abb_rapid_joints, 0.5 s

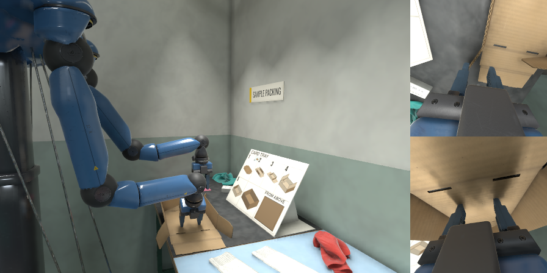R joints -11 3 88 29 -81 107, 460 -30 20, 7 50 -86, -99 13 0, 60. L joints -7 26 75 0 -100 -91, 587 157 95, 1 0 -100, -99 13 -1, 39. Torso joints 742. Base. Camera 155 -943 462, 38 92 -10, 93 -38 -1
T_ROB_R: MoveAbsJ [-11.4,2.9,87.6,29.0,-81.0,106.6], vmax, fine, tool0;
T_ROB_R: g_MoveTo 60.3;
T_ROB_L: MoveAbsJ [-6.6,25.6,75.1,0.0,-100.0,-91.0], vmax, fine, tool0;
T_ROB_L: g_MoveTo 39.2;
Set_torso [742.3];
Set_base [0.0,0.0,0.0];

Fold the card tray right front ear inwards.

T_ROB_R: MoveAbsJ [-11.6,3.2,86.4,28.8,-79.9,106.2], vmax, fine, tool0;
T_ROB_L: MoveAbsJ [-6.3,35.7,58.0,-0.1,-94.3,-91.2], vmax, fine, tool0;
T_ROB_L: g_MoveTo 0.2;
